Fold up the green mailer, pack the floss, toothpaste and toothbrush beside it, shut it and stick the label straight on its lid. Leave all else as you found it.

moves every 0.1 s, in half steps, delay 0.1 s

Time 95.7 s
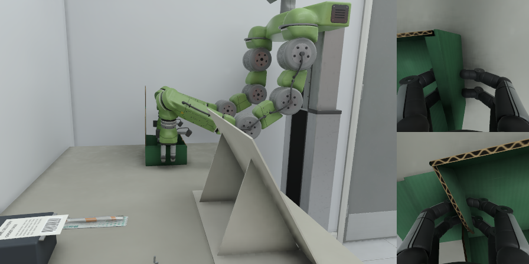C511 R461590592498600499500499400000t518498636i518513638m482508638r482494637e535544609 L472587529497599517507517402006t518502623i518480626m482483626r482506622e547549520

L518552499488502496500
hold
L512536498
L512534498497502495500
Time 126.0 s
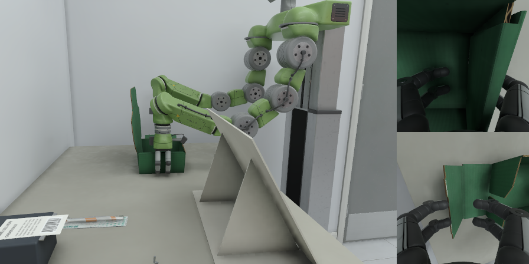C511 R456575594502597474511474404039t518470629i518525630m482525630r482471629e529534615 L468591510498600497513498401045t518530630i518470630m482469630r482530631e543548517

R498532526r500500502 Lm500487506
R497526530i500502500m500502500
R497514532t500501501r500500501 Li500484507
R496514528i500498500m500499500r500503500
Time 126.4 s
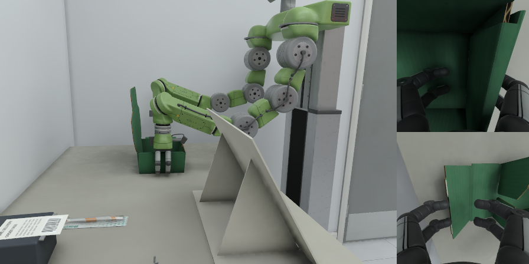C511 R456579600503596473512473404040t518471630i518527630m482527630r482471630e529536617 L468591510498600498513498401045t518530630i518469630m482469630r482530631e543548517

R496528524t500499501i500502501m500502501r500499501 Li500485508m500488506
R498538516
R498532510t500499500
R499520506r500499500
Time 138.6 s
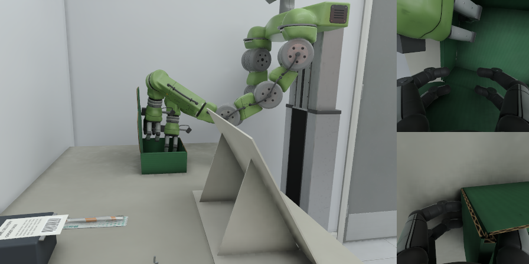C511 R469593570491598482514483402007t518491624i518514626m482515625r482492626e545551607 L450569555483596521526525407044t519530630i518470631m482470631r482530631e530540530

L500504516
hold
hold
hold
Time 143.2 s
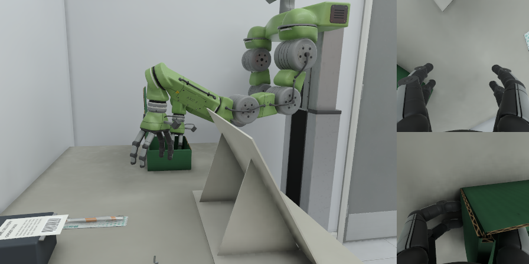C511 R475592578491598482509483402007t518491625i518514626m482515626r482493626e552552611 L464567472490599498445493417118t518566648i518432648m482432648r482567648e539530500

Lt500505499r500505499
Lt500503499
Lt500500499
Rt500501500i500498499m500495498r500506496 Lt500493500i500505500m500505500r500494500
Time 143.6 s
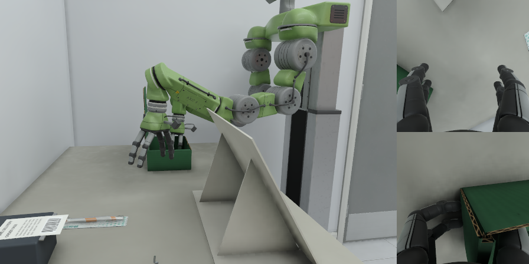C511 R475592578491598482509483402007t518491625i518514626m482515626r482493626e552552611 L464567472490599498445493417126t518574647i518427647m482426647r482574647e539530500

Rt500501500i500499500m500499500r500501500 Lt500487500i500511500m500511500r500489500
Rt500499500i500501500m500501500r500499500 Lt500488500i500511500m500511500r500489500
R502500502t500498500i500502500m500501500r500498500 Lt500491499i500510499m500510499r500489499
Rt500497500i500502500m500502500r500498500 Lt500494500i500510500m500510500r500489500
Rt500497500i500503500m500503500r500497500 Lt500495500i500511500m500510500r500489500
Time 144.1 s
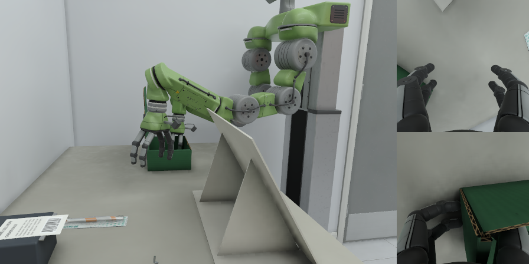C511 R475592578491598482509483402010t518489625i518515626m482517626r482491626e552552611 L464567472490599498445493417102t518559646i518441647m482441647r482559647e539530500

Rt500489503i500510502m500511502r500487502 Lt500495500i500511500m500511500r500490500
Rt500481505i500516505m500516508r500481503 Lt500494500i500504500m500504500r500496500
Rt500478505i500514505m500514508r500482503 Lt500493500i500504500m500504500r500496500
Rt500480505i500508502m500508504r500488502 Lt500501500i500505500m500504500r500495500
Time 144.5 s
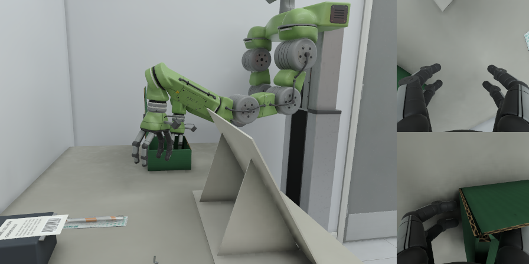C511 R475592578491598482509483402027t518480626i518524629m482526629r482481628e552552611 L464567472490599498445493417086t518553647i518451647m482450647r482549647e539530500

Rt500483504m500501498 Lt500493501i500519499m500519499r500481499
Rt500487505r500497501 L500498502t500499500i500501500m500501500r500499500
Rt500489505 Lt500494500i500503500m500504500r500497500
Rt500493504 Lt500499499i500491500m500492500r500509500
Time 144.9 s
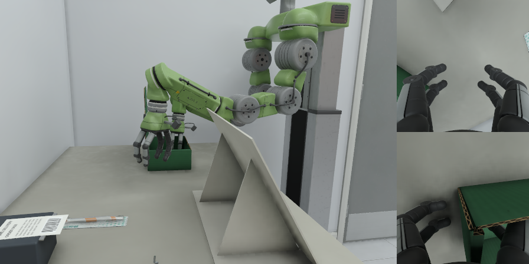C511 R475591578491598483509483402050t518466628i518531631m482532631r482469630e551552611 L465567472490599498445493417070t518548647i518462647m482461647r482538647e539530500

R503510505t500495503
Rt500496503 Lt500501500
Rt500497503
Rt500498504
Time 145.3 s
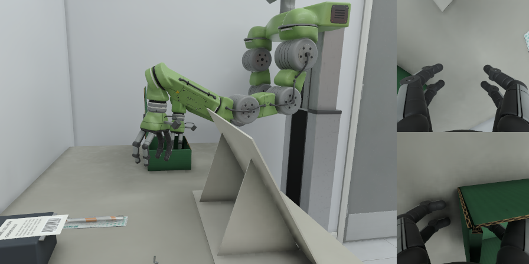C511 R475591578491598483509484402050t518465629i518531631m482532631r482469631e551552611 L464567472490599498445493417077t518547646i518454647m482454647r482546647e538530500

Rt500499504
Rt500499504
R502506500t500500503
R502500500
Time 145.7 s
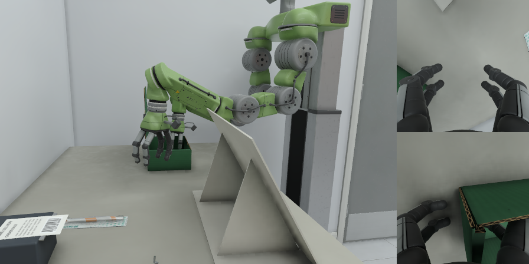C511 R475591579491598483509484402048t518467630i518531631m482532631r482469631e551552611 L464566472490599498445493417078t518547647i518453647m482454647r482547647e538530500

R500486500t500500503
R498470500500500502500t500501502
R496444497501498504500t500501500
R495420495505494505500t500501499
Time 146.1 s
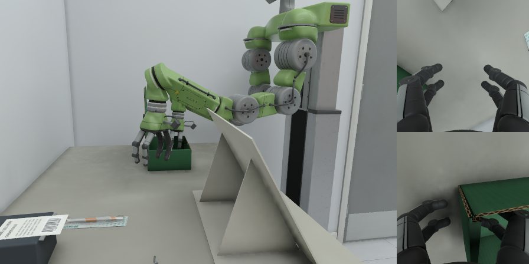C511 R474588578491598483509484402048t518467632i518531631m482532631r482469631e550551611 L464567472490599498445493417078t518547647i518453647m482454647r482547647e538530500

R491404493507494505500t500500498
R484402487509500505500
R473408480509510507500
R461418468511522510500
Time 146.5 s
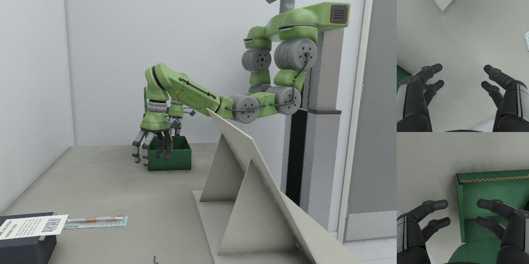C511 R472570577487598488512489401047t518468631i518531631m482532631r482469631e545542608 L464566472490599498445493417078t518547647i518453647m482454647r482547647e539530500

R461432468509524509500
R471454475507520507500e475460476 Le498502500
R484474487503512505500
hold
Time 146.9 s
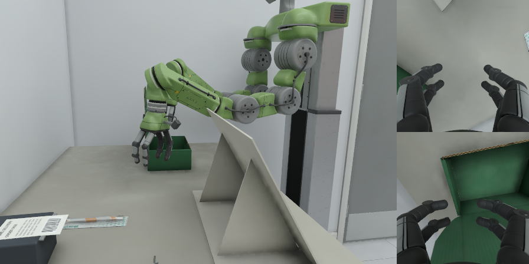C511 R464557571481598496498496400048t518468630i518531631m482532631r482469631e538533601 L464567472490599498445493417078t518547647i518453647m482454647r482547647e538530500

R502498502
hold
hold
Rt500499502i500502502m500502502r500498502
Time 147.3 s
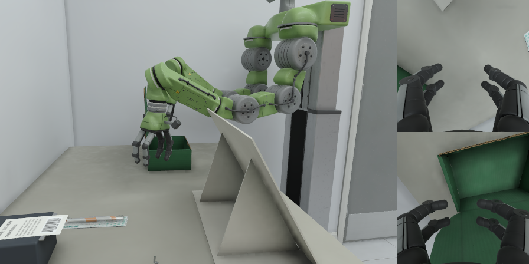C511 R463555570480598497496496400048t518468630i518531631m482532631r482469631e537531601 L464566472490599498445493417078t518547647i518453647m482454647r482547647e538530500

Rt500491510i500511510m500511510r500489510
Rt500475516i500526516m500526516r500474516
Rt500466513i500531513m500531513r500469513
Rt500472506i500526506m500525506r500474506
Rt500484501i500517501m500517501r500483501
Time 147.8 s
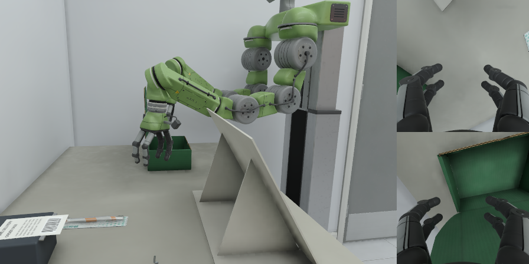C511 R463556570480598497496496400096t519444646i518556646m482557646r482444646e537531601 L464567472490599498445493417078t518547647i518453647m482454647r482547647e538530500

Rt500492499i500510499r500490499
hold
Rm500501500
R502496502 L502494502
